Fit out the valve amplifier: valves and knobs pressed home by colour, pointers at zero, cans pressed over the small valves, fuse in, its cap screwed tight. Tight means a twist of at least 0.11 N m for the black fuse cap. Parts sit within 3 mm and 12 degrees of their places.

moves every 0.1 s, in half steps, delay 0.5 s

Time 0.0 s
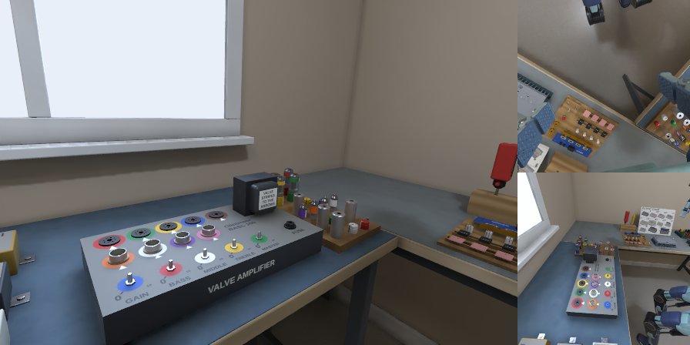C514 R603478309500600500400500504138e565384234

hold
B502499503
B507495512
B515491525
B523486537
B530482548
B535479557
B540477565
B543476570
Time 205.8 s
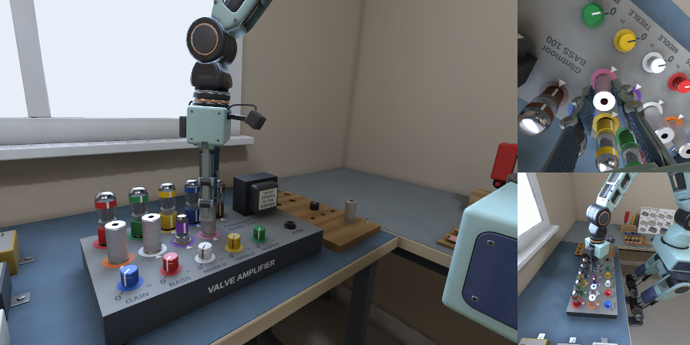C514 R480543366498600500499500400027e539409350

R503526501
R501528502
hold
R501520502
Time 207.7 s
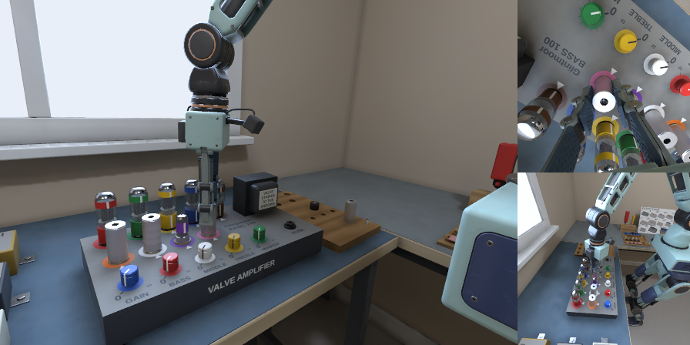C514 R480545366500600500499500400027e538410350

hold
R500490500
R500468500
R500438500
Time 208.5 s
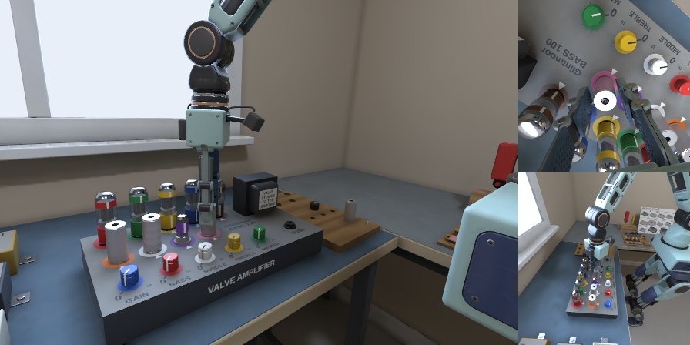C514 R480543367500600500498500400039e538410350

R593464550
R609500556499498498500
R612520559499496498500
R611530557
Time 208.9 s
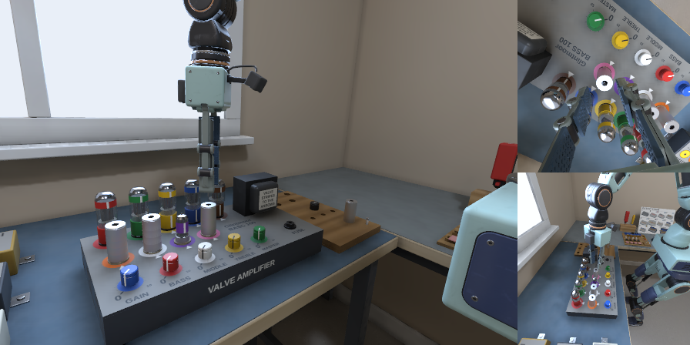C514 R482523367500600500498500400039e550399342

R614532558500498500500e547500519
R611532557500496500500
R614534558
R612532559501498497500
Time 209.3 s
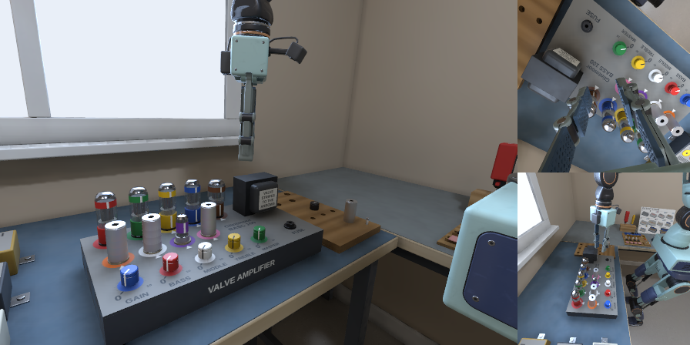C514 R500516376500600500499500400039e560394339

R612532559502496499500
R611534557
R609538556502498499500
R589546547
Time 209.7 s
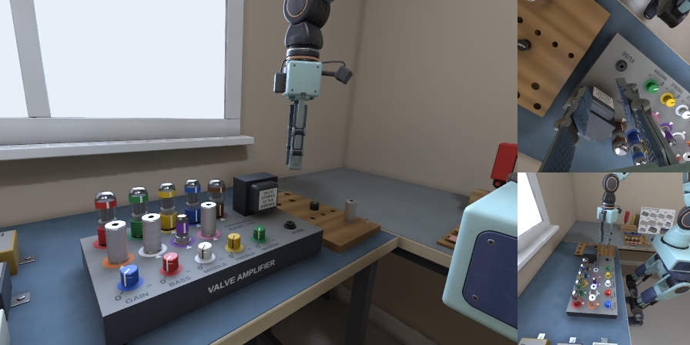C514 R524522389499600500502500400039e570394342

R562556533
R531550517
R511534506
R501516502
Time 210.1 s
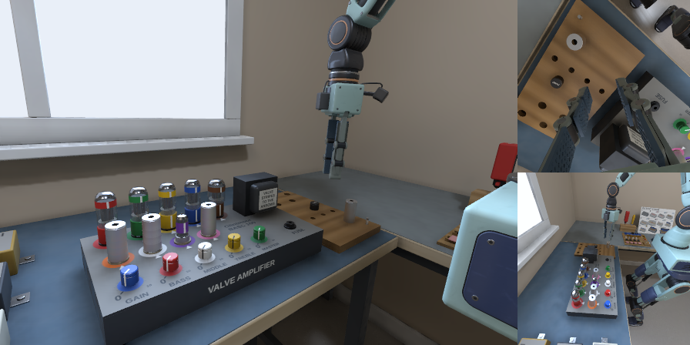C514 R549530401499600500505500400039e580397348

hold
hold
hold
R499522498
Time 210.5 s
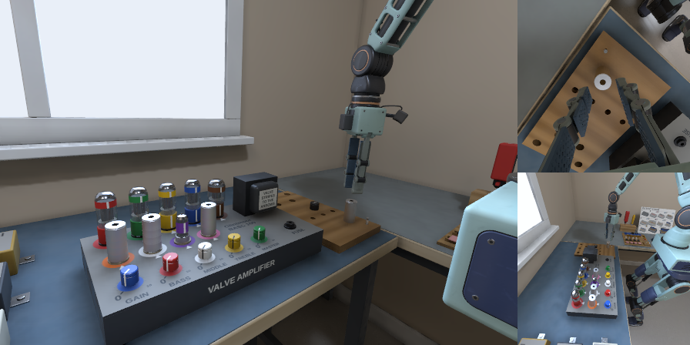C514 R564541408499600499505500400039e586403357

R497542499
R497546499
R500538500
R502526499
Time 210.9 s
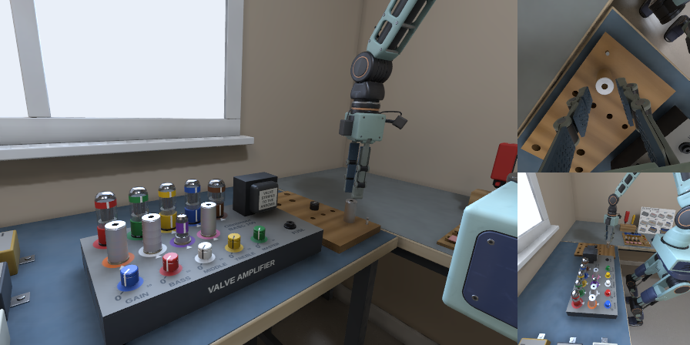C514 R564543408500600500505500400039e585404358

R500516500500500500475
hold
hold
hold
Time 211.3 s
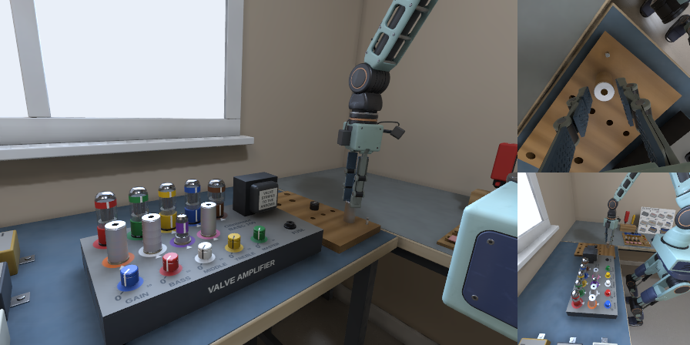C514 R563550408500600500505500400039e584408363

hold
hold
R500496500
R498478501
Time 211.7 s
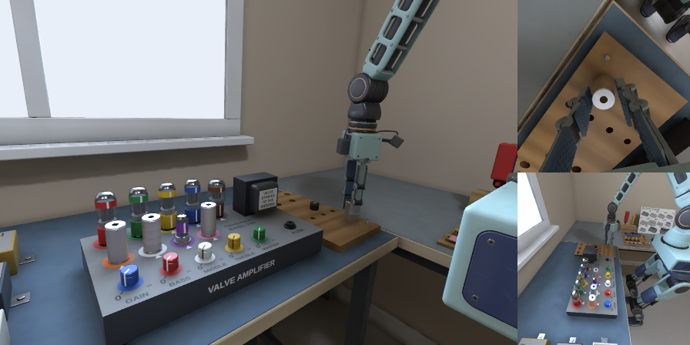C514 R564554408500600500505500400031e584410366

R495456498
R479428487
R460410478
R432418462
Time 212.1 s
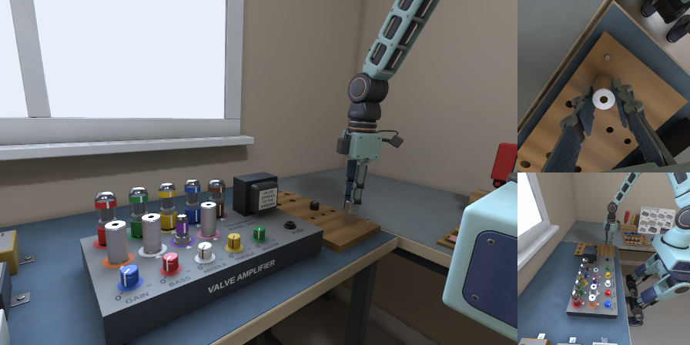C514 R564554408500600500505500400027e584410365

R407436450
R395456442
R387468439
R387476437
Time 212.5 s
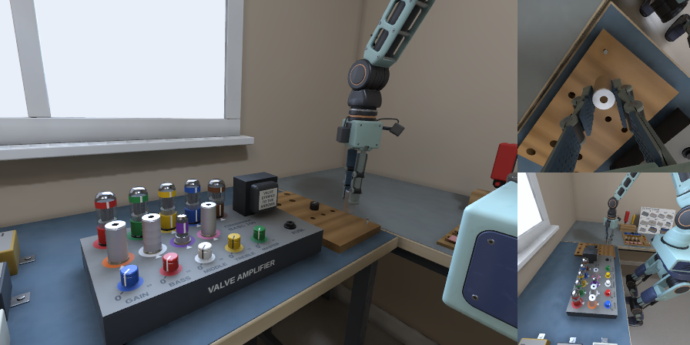C514 R562544407500600500505500400027e584404359

R387478437
R387478439
R387478439498498501500
R387478437e460508497
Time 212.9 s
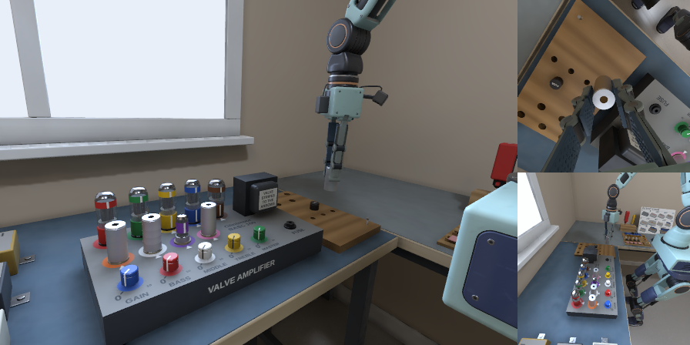C514 R543530397500600501505501400027e576396347

R387478437498500501500
R389478438
R387480439
R390494440
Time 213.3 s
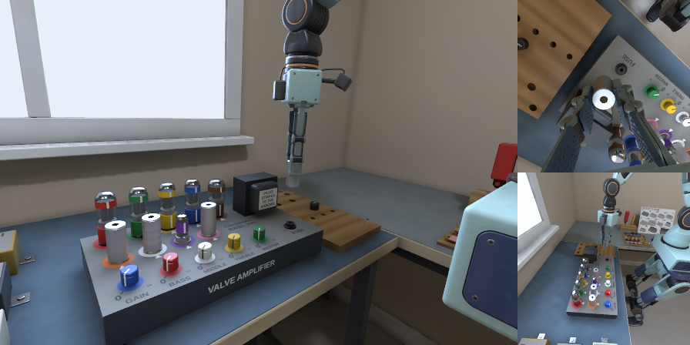C514 R518524384500600501505501400027e566394342

R399510445
R424534458
R458552477
R483546492
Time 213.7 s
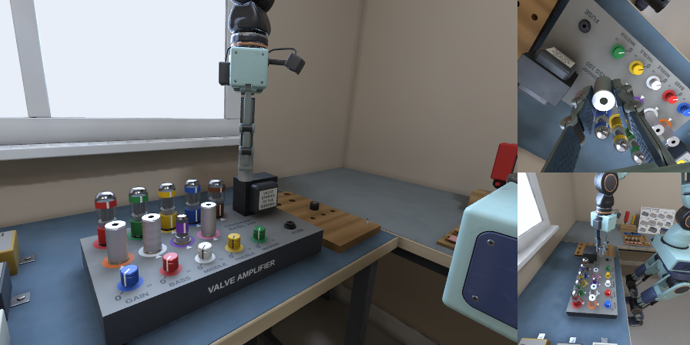C514 R493519371501600500505500400027e556396341

R496526500
R500510500
hold
hold
